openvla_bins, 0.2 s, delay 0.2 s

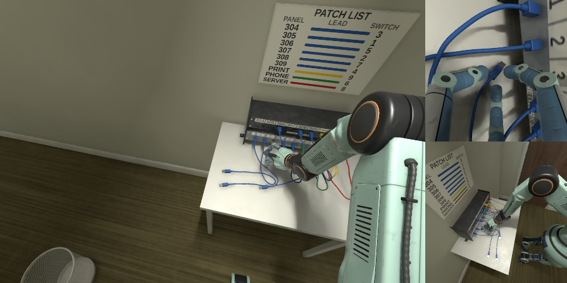R 274 60 862, -19 -11 98, 73 -68 7, 25, tips 0 -21 147, 18 10 146, -18 11 147. Base. Camera 758, 0 -62 -78

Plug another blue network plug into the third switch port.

128 128 128 129 127 126 46 128 128 128 128 128 128 128 128 128 128 128 128
